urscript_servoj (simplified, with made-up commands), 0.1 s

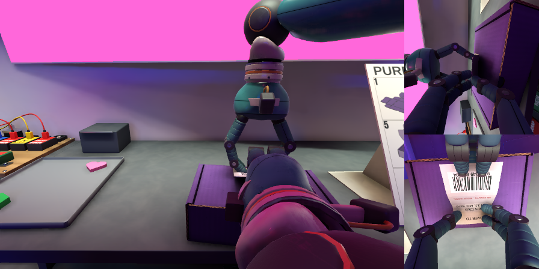R joints 90 39 -73 75 92 -89 -29, 527 -98 86, -10 2 -100, 13 99 1, 35, tips 0 -27 146, 12 25 146, -12 26 146. L joints 28 0 -54 113 -43 -74 50, 449 -83 106, 94 -18 -28, -28 4 -96, 0, tips 0 7 145, 12 -7 146, -12 -6 146. Torso joints 471. Base. Head 0 17. Camera 201 0 247, 96 0 -30, 0 -100 0
right: servoj([1.5743, 0.6863, -1.2657, 1.3031, 1.6055, -1.5523, -0.5020])
right: rq_move(184)
right: set_thumb([0.000, -0.027, 0.146])
right: set_index([0.012, 0.025, 0.146])
right: set_middle([-0.012, 0.026, 0.146])
left: servoj([0.4900, 0.0032, -0.9395, 1.9795, -0.7583, -1.2860, 0.8744])
left: rq_move(255)
left: set_thumb([0.000, 0.007, 0.145])
left: set_index([0.012, -0.007, 0.146])
left: set_middle([-0.012, -0.006, 0.146])
set_torso([0.471])
set_base([0.000, 0.000, 0.0000])
set_head([-0.0013, 0.3007])

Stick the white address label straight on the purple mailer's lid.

right: servoj([1.5624, 0.6801, -1.2719, 1.2968, 1.5955, -1.5435, -0.5071])
right: rq_move(182)
right: set_index([0.012, 0.026, 0.147])
right: set_middle([-0.012, 0.027, 0.147])
left: servoj([0.4949, 0.0027, -0.9331, 1.9727, -0.7537, -1.2819, 0.8744])
left: set_thumb([0.000, -0.004, 0.140])
left: set_index([0.012, 0.000, 0.143])
left: set_middle([-0.012, 0.002, 0.143])
